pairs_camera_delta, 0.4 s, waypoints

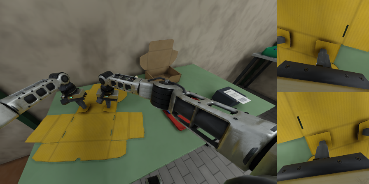R -188 89 586, -17 75 64, -98 -10 -14, 0. L -340 91 578, 17 73 66, -98 16 8, 0. Base. Head -12 41. Camera 1254, 0 -75 -66

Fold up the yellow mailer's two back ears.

R: position x=+0 y=+6 z=+5 rotation rx=-0.1 ry=+0.0 rz=+0.0 | L: position x=-2 y=+1 z=+2 rotation rx=-0.1 ry=+0.0 rz=+0.0 grip=+1 | base forward=+0 left=+0 turn_left=+0.0 | head pan=-0.1 tilt=+0.0
